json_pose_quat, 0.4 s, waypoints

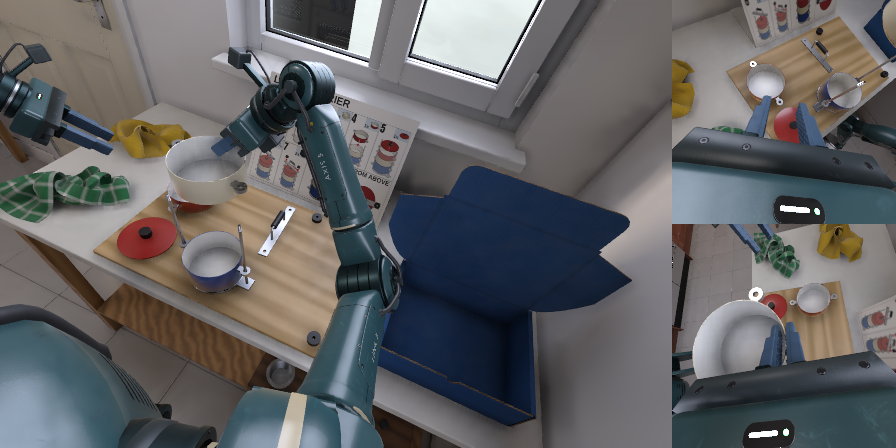R 515 5 1039, 10 70 -70, 99 -14 0, 8. L 527 247 983, 37 -60 -71, -85 -52 0, 36. Base. Camera 74 -215 1387, 67 -1 -74, 15 -98 14
{"right": {"position": [0.515, 0.005, 1.039], "rotation": [0.253, -0.699, -0.603, -0.290], "gripper": 0.008}, "left": {"position": [0.527, 0.247, 0.983], "rotation": [0.185, 0.806, -0.452, 0.334], "gripper": 0.036}, "base": [0.000, 0.000, 0.000]}

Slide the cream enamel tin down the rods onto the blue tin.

{"right": {"position": [0.489, 0.036, 0.984], "rotation": [0.289, -0.620, -0.683, -0.257], "gripper": 0.000}}
